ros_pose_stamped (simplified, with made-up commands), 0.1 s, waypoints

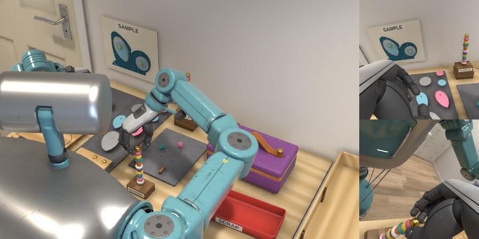R 428 59 174, 0 1 -100, -74 68 1, 18, tips 15 30 124, 24 64 125, 6 63 125. L 512 281 220, 18 -47 -87, -94 -35 0, 10, tips 18 -29 106, 18 -65 108, 6 -44 74. Base. Camera -341 -551 1026, 68 41 -61, 52 -85 0
right_pose: {position: {x: 0.4279, y: 0.0592, z: 0.1736}, orientation: {x: 0.403, y: -0.915, z: -0.004, w: 0.001}}
right_gripper: {position: 0.0183}
right_thumb: {thumb_x: 0.0151, thumb_y: 0.0301, thumb_z: 0.1244}
right_index: {index_x: 0.0236, index_y: 0.0635, index_z: 0.1254}
right_middle: {middle_x: 0.0062, middle_y: 0.0633, middle_z: 0.1253}
left_pose: {position: {x: 0.5120, y: 0.2812, z: 0.2201}, orientation: {x: 0.794, y: -0.551, z: 0.213, w: 0.147}}
left_gripper: {position: 0.0101}
left_thumb: {thumb_x: 0.0179, thumb_y: -0.0291, thumb_z: 0.1063}
left_index: {index_x: 0.0179, index_y: -0.0648, index_z: 0.1075}
left_middle: {middle_x: 0.0064, middle_y: -0.0436, middle_z: 0.0738}
base: {forward: 0.0000, left: 0.0000, turn_left: 0.000}

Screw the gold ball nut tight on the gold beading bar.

right_pose: {position: {x: 0.4277, y: 0.0585, z: 0.1733}, orientation: {x: 0.395, y: -0.919, z: 0.000, w: 0.001}}
right_thumb: {thumb_x: 0.0156, thumb_y: 0.0300, thumb_z: 0.1246}
right_index: {index_x: 0.0240, index_y: 0.0634, index_z: 0.1254}
right_middle: {middle_x: 0.0062, middle_y: 0.0631, middle_z: 0.1253}
left_pose: {position: {x: 0.5123, y: 0.2812, z: 0.2199}, orientation: {x: 0.793, y: -0.551, z: 0.213, w: 0.147}}
left_gripper: {position: 0.0108}
left_thumb: {thumb_x: 0.0178, thumb_y: -0.0286, thumb_z: 0.1067}
left_index: {index_x: 0.0179, index_y: -0.0651, index_z: 0.1084}
left_middle: {middle_x: 0.0064, middle_y: -0.0436, middle_z: 0.0740}
base: {forward: 0.0002, left: -0.0002, turn_left: 0.001}
